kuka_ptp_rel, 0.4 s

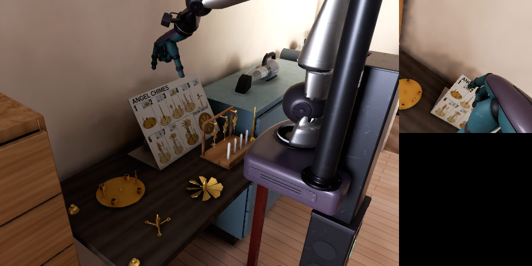R joints -15 -4 1 113 -16 37 26, 469 100 430, 0 0 -100, 100 0 0, 72, tips 15 -12 123, 15 105 124, 6 44 75, -10 40 66, -21 39 60. Torso joints 765. Base. Camera -196 796 740, 53 -69 -49, -79 -62 2

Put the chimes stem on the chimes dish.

PTP_REL {A1 1.42, A2 -2.18, A3 -9.74, A4 3.10, A5 17.55, A6 -2.77, A7 -26.41}
GRIP(50.0)
SET_thumb({thumb_x 0.3, thumb_y 13.5, thumb_z 1.5})
SET_index({index_x 0.1, index_y -18.8, index_z 1.4})
